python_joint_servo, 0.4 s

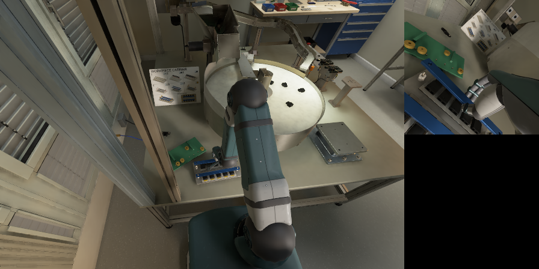R joints -4 51 132 -42 -3, 482 43 81, 4 -3 -100, 99 11 3, 12, tips 16 33 124, 24 60 125, 7 60 125. Torso joints 724. Base. Camera 15 167 919, 62 -5 -79, -8 -100 0
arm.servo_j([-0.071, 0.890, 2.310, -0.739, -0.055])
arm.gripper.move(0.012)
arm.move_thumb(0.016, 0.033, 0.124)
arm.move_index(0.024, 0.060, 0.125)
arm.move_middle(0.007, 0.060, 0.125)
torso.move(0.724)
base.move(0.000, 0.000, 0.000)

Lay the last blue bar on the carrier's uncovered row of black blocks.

arm.servo_j([-0.070, 0.929, 2.295, -0.772, -0.056])
arm.gripper.move(0.000)
arm.move_thumb(0.019, 0.057, 0.115)
arm.move_index(0.022, 0.046, 0.120)
arm.move_middle(0.006, 0.049, 0.120)
base.move(0.000, 0.000, 0.001)
